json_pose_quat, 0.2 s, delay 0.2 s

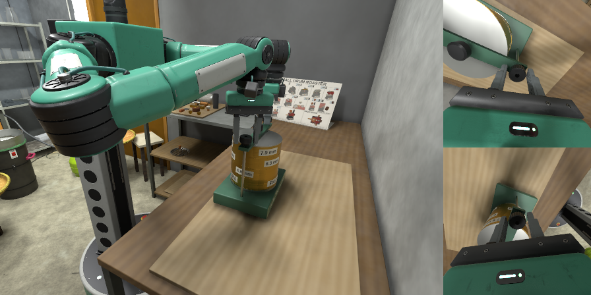R 556 -247 241, -1 0 -100, -95 -30 1, 41. L 604 -43 240, 0 -1 -100, -3 100 -1, 41. Base. Camera 610 -815 467, -19 89 -41, 98 22 3
{"right": {"position": [0.556, -0.247, 0.241], "rotation": [0.005, 0.806, -0.592, -0.002], "gripper": 0.041}, "left": {"position": [0.604, -0.043, 0.240], "rotation": [0.001, 0.014, -1.000, 0.006], "gripper": 0.041}, "base": [0.000, 0.000, 0.000]}

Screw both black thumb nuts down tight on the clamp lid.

{"right": {"rotation": [0.002, 0.983, -0.182, -0.005]}, "left": {"rotation": [0.003, 0.450, -0.893, 0.005]}}
